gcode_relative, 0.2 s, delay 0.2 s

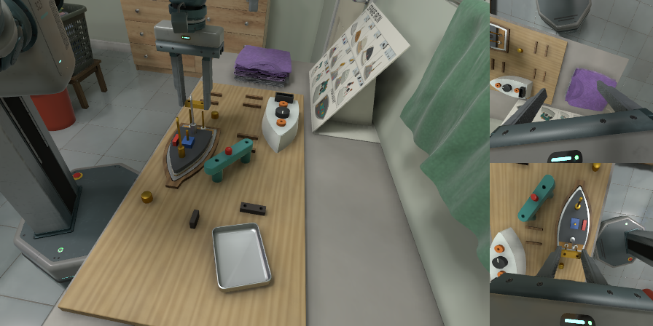R 455 -316 118, 0 0 -100, -91 42 0, 49. L 660 -14 263, 0 0 -100, 0 100 0, 128. Base. Camera 394 -882 448, 24 69 -68, 96 -28 6

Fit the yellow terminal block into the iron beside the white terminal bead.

T1 G91 G1 X0.5 Y0.3 Z-3.2 A0.0 B0.0 C0.0 S39.2
